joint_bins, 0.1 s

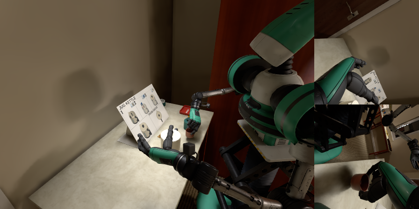R joints -35 48 16 131 83 -63 -100, 299 -230 77, 44 9 -89, -21 98 0, 32, tips 15 14 124, 15 77 125, 6 44 67, -10 40 59, -21 40 53. L joints 9 16 10 119 77 -57 62, 504 141 345, 15 -98 14, -96 -11 27, 96, tips 15 12 123, 21 -106 124, 4 -106 125, -13 -107 122, -28 -104 102. Torso joints 285. Base. Camera 483 609 705, 2 -89 -46, -100 -1 -2

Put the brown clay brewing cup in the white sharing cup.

131 129 139 127 130 125 142 46 128 128 128 128 128 128 128 128 127 128 128 128 128 129 127 128 128 128 128 128 128 128 255 128 128 128 128 128 128 128 128 128 128 128 128 128 128 128 128 128 128 128
